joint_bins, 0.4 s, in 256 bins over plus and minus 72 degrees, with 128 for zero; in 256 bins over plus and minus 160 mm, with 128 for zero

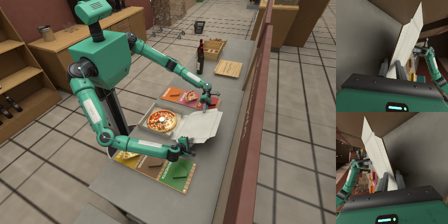R joints 48 27 -51 54 -63 56 -23, 757 -151 97, 25 86 -44, 36 -51 -78, 22. L joints 48 26 -51 52 -64 57 -23, 757 139 95, 23 -87 -44, -36 -50 79, 22. Torso joints 791. Base. Camera 916 -741 984, -34 62 -71, 90 43 -5

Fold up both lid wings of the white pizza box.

125 127 130 127 129 121 126 13 125 127 130 127 129 121 126 13 128 128 128 128
